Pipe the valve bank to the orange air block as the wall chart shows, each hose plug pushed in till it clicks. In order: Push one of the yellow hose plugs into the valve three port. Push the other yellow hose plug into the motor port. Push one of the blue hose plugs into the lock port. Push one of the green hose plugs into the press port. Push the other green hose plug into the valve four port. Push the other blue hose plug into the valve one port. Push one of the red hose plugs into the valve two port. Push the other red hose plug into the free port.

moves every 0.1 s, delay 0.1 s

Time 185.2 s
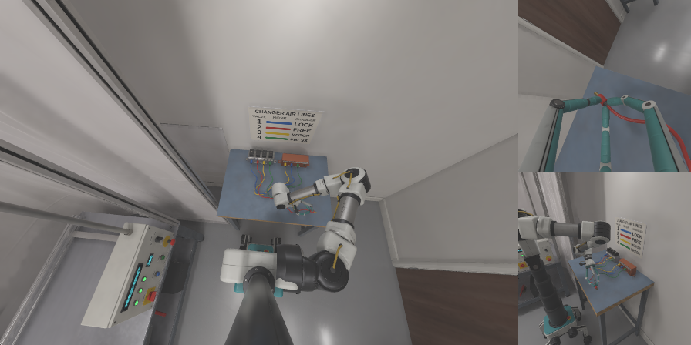C564 R577773316572567481435574517011t500486700i509507698m492507698e598669320

R500487519500479499500e495485505
R500487521501477499500
R500487521500477500500
R500488521500477500500
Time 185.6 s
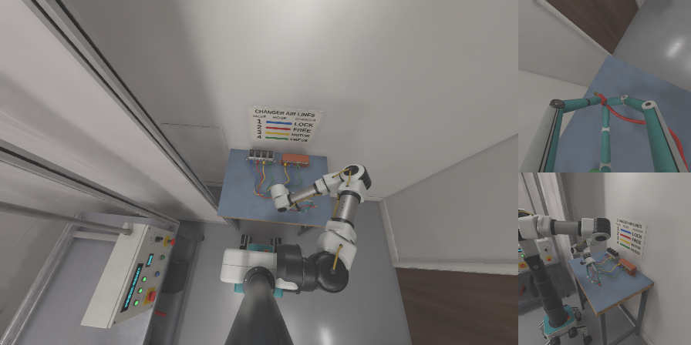C564 R578769323574567497433574502011t500486700i509507698m492507698e596664322

R500489520500477500500
R500490520500477499500
R500491520501477500500
R501492521501477500500e512490493
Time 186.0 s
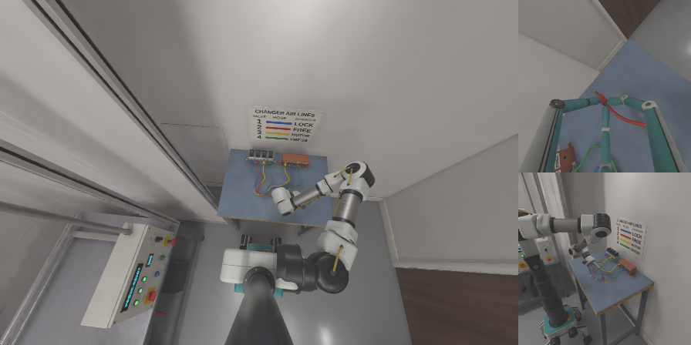C564 R578765332573567517435574485011t500486700i509507698m492507698e597660322

R501493521500477500500
R501494521500476500500e525501483
R501495521500476500500e532508477
R501496520501477500500e539513471
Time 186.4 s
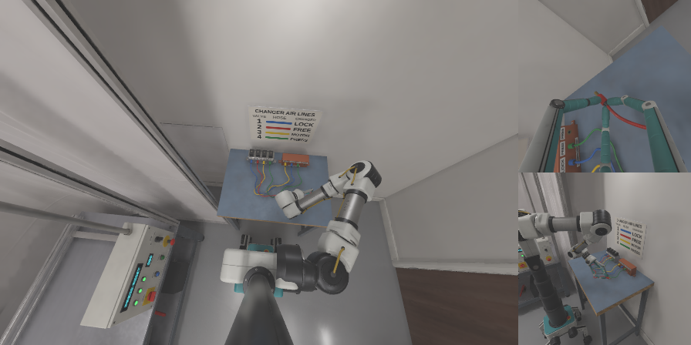C564 R578763341565567535441574468011t500486700i509507698m492507698e601656319

R502497520501477500500e537514469
R501497520501477500500e537511467
R501498521500476500500e536510464
R501499521500476499500e536506463
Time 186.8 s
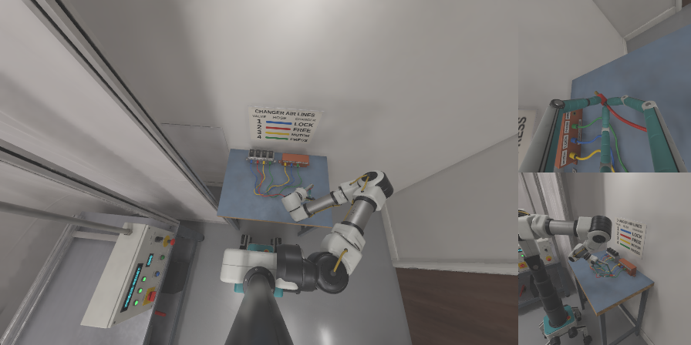C564 R578762349554567551451574454011t500486700i509507698m492507698e612661310

R502499522501476500500e533504462
R502500523501477500500e531500463
R502502524501477500500e529500463
R502504525500477500500e527502462
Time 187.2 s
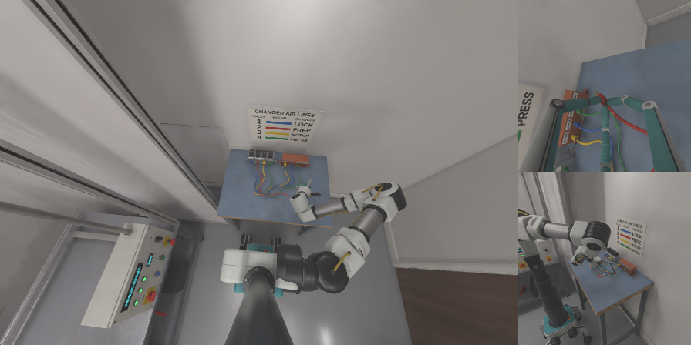C564 R577763358538567564466574443011t500486700i509507698m492507698e622663299

R502509526500476500500e525505462
R503513529499477500500e522511463
R504520536500479501500e516519469
R505525542499483501500e508526479
